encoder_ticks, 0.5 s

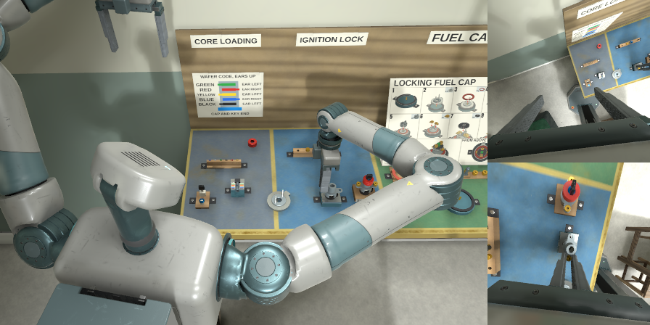R joints 104 56 -111 107 -80 86 -52, 533 -357 71, -16 -3 -99, -97 -18 16, 13. L joints 149 22 -124 76 142 -100 41, 560 173 501, 0 0 -100, 0 -100 0, 128. Torso joints 663. Base. Camera -317 -287 1133, 64 14 -75, 19 -98 -2
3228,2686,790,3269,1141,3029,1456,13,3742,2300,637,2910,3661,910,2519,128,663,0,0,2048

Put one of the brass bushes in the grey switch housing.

3229,2738,799,3352,1061,2968,1499,0,3742,2300,637,2909,3661,910,2519,128,663,0,0,2048
